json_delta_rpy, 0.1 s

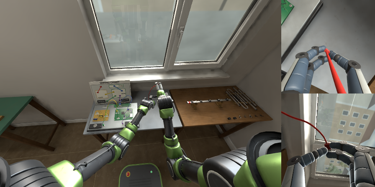R 641 -181 1169, 100 1 0, 0 25 97, 0, tips 0 -10 129, 12 12 131, -12 2 128. L 636 -130 853, 29 6 -96, 52 -85 11, 0, tips 0 8 142, 12 -14 147, -12 3 141. Base. Camera 113 -7 1668, 67 -5 -74, -7 -100 0

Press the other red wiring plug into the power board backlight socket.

{}
